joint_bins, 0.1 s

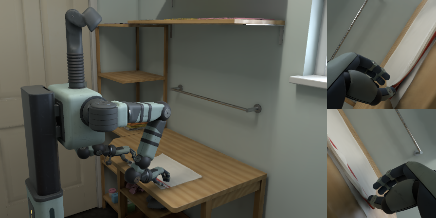R joints 89 -12 -1 125 -13 108 -18, 388 -140 29, 58 -1 -82, 80 22 56, 12, tips 13 27 104, 18 51 105, 3 52 105, -11 52 102. L joints 18 48 83 122 -77 29 -167, 385 154 28, 57 0 -82, -81 20 -56, 14, tips 12 -26 105, 18 -52 105, 3 -52 105, -10 -52 102. Torso joints 736. Base. Camera -378 -1246 726, 55 80 -25, 83 -56 1

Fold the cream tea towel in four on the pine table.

132 128 128 130 127 121 129 53 128 125 128 128 131 128 128 131 129 128 130 128 131 130 129 131 132 137 131 61 128 131 128 128 126 128 128 125 128 128 126 128 128 128 128 128
